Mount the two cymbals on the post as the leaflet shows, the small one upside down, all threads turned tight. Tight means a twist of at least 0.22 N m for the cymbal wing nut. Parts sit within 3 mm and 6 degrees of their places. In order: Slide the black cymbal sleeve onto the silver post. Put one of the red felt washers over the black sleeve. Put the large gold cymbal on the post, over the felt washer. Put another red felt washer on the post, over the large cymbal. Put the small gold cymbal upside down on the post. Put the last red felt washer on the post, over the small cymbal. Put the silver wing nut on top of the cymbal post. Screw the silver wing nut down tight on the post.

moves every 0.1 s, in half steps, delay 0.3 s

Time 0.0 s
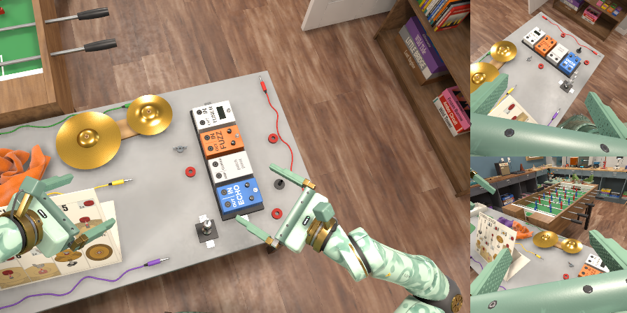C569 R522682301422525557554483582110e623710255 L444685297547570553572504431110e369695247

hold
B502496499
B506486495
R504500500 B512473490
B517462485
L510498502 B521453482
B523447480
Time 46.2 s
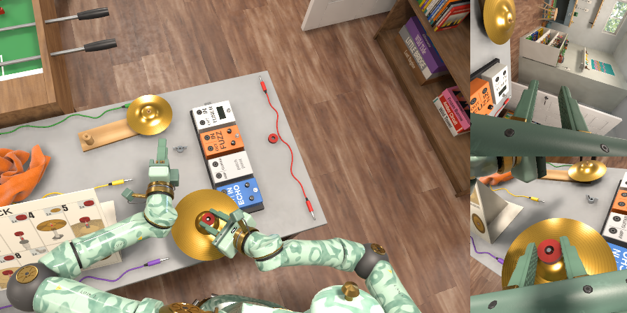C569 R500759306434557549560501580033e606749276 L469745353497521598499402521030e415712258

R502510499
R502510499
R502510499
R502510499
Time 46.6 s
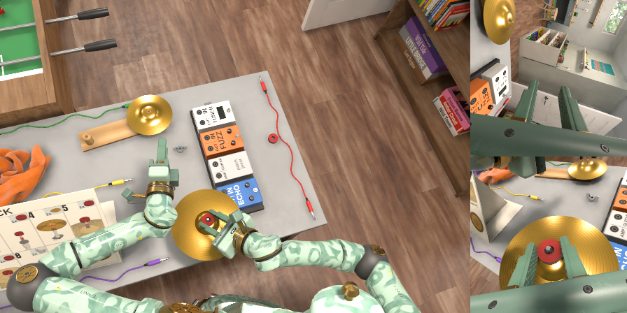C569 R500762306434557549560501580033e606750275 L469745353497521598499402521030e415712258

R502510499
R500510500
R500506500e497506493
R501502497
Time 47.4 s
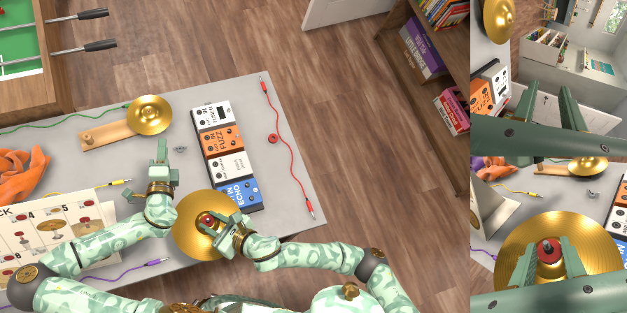C569 R500765306434557549560500580033e606752274 L469744353497521598499402521030e415712258

hold
hold
R502500499500500500517
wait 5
R499498498
R499498498
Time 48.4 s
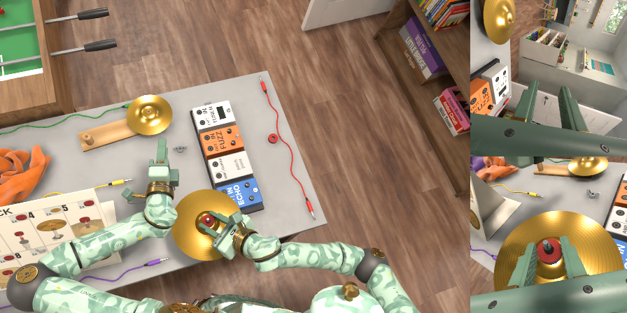C569 R500765306434557549560500580033e607751274 L469745353497521598499402521030e415712258

R506490495
R523468483
R540450477
R556448478500504500500
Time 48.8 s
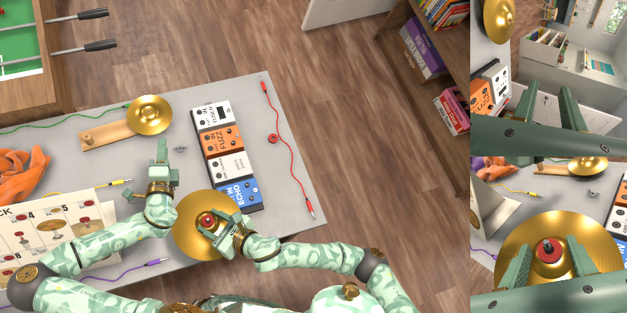C569 R501765305434557549560500580050e607751274 L469745353497521598499402521030e415712258

R573464496499510498500
R590494526499518498500
R602518552500522500500
R604532561500524500500
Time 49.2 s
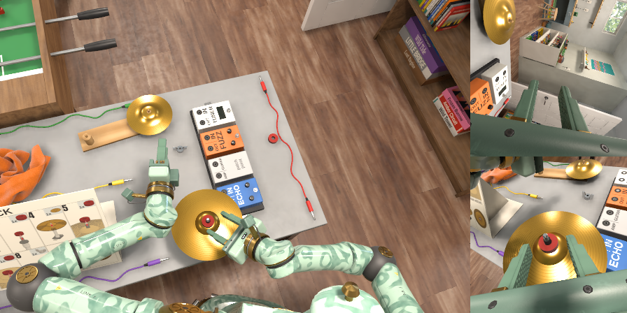C569 R511755301435557550562500579050e615750275 L469744353497521598499402521030e415712258

R603538564500526500500
R601542565500526500500
R601542565502526499500e561504465
R601540565502526499500e554502464
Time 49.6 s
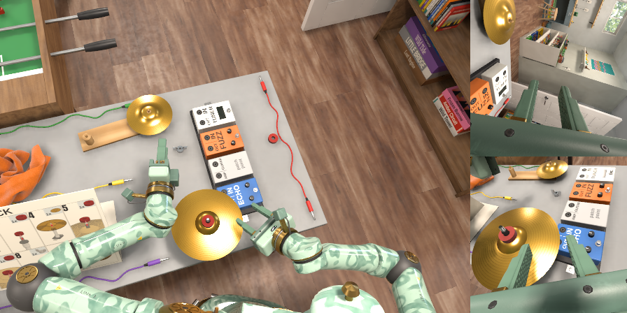C569 R532760312445558560574500567050e633750269 L469745353497521598499402521030e415712258

R601540563500526500500e546498467
R601540563500526500500
R602540562500526500500
R602540562499526498500
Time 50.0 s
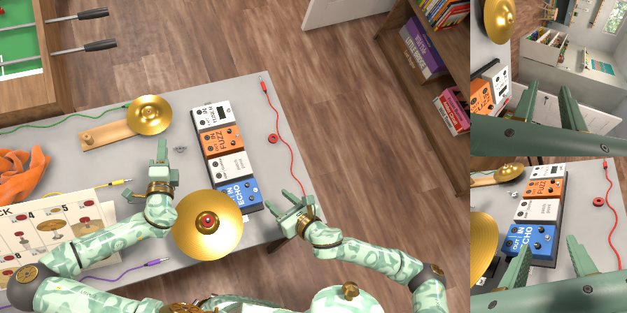C569 R555769327458557570586500552050e646750262 L469744353497521598499402521030e415712258

R602540562501526497500
R601538563502526499500
R595536557500524500500
R578530547500520500500
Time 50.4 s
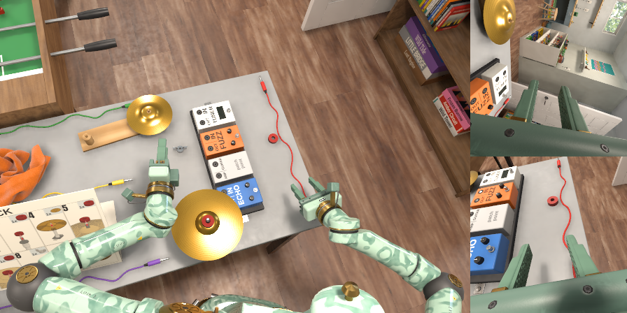C569 R577778341472558577594500534050e653748257 L469744353497521598499402521030e415712258

R555520532502514499500
R527508514
hold
hold
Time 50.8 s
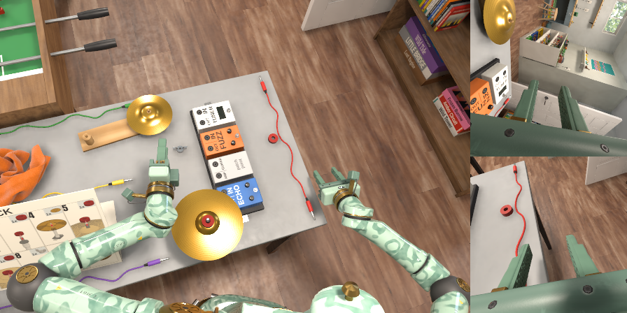C569 R596785352485558580598500519050e655747256 L469745353497521598499402521030e415712258

hold
hold
R497500499
hold
hold
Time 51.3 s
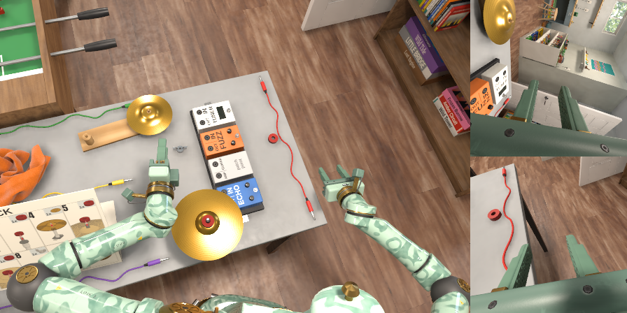C569 R598786353486557581599499517050e655747256 L469745353497521598499402521030e415712258

hold
L502500504
L504502518504502498500
L507508539506504499500e511540510
L507516557508506498500e520566510
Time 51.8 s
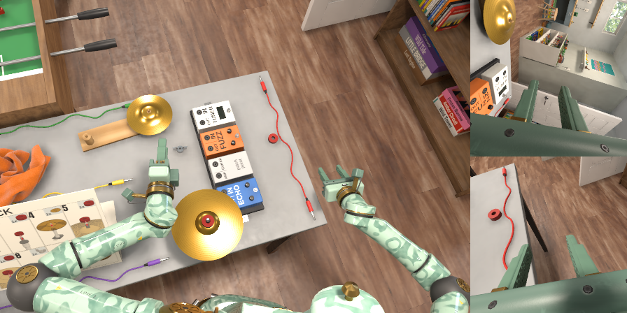C569 R598786353486557581599499517050e654748256 L469745353497521598499402521030e415712259

L499526569510504498500e530586508
L487540570508500498500e541598503
L471558565506496499500e550604494
R499500498 L454582553503494501500e556604482
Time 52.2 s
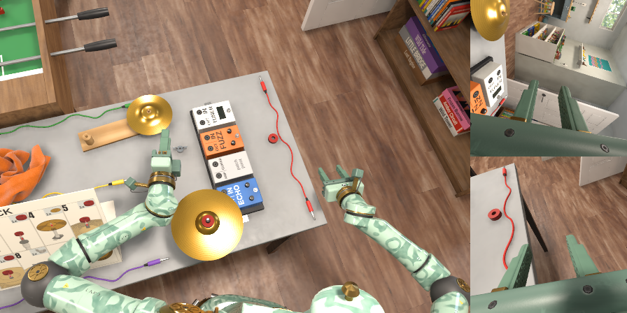C569 R598786353486557581599499517050e654748256 L470748365500515599498401515030e419726261

L443602534496492502500e559596474
L442610512492490502500e558582468
L446606494490490502500e552566469
L460590486490492502500e541548474
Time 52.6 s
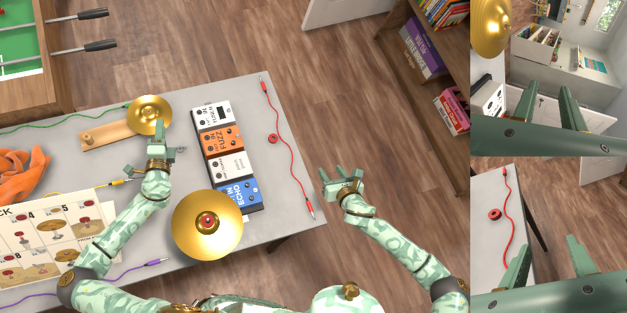C569 R598786353486557581599499517050e654748256 L461765377497514599498401514030e431747258

L476558487492494502500e525528484
L490524494e510510493
Le502502499
hold
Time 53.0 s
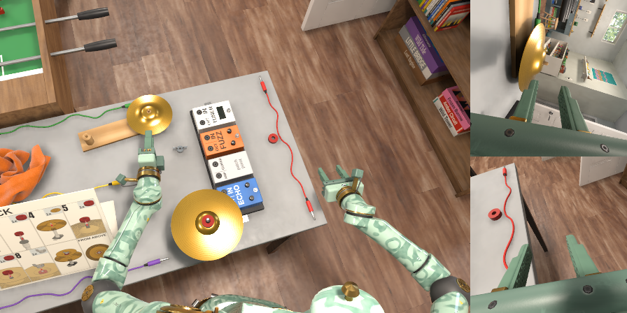C569 R598786353486557581599499517050e654748256 L453784375491520597498402520030e440758253

hold
L500510513500500500526
L498522529
L499526545
L498524552
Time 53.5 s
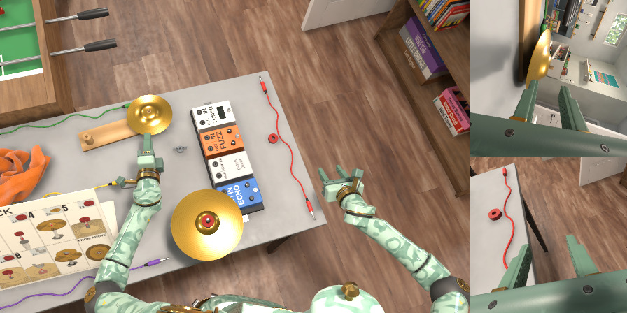C569 R598786353486557581599499517050e654748256 L452785376491521597498402521041e441759254

L498516547499502498500
L497506537
L498500519
hold
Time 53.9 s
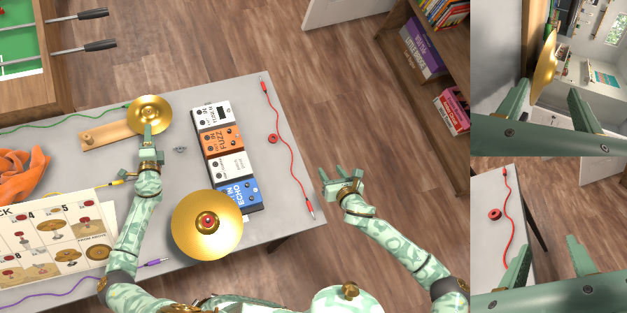C569 R598786353486557581599499517050e654748256 L452790386491521597498402521056e449761263

hold
L499498498500500500460
L500498500500500500460
L500498500500500500460
